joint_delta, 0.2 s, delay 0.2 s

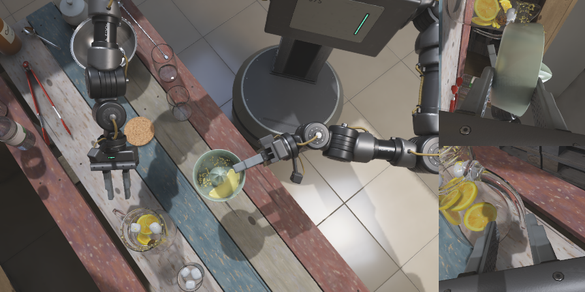R joints -54 127 35 88 -9 1 -65, 732 -432 127, 82 26 -51, 29 -96 -1, 32. L joints 76 13 -84 104 3 -38 -8, 601 -155 173, 62 -79 0, 10 8 99, 42. Torso joints 573. Camera 787 -155 1073, -25 -6 -97, -25 97 0

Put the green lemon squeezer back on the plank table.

R606528494643364500612500 L420552432574664486313490
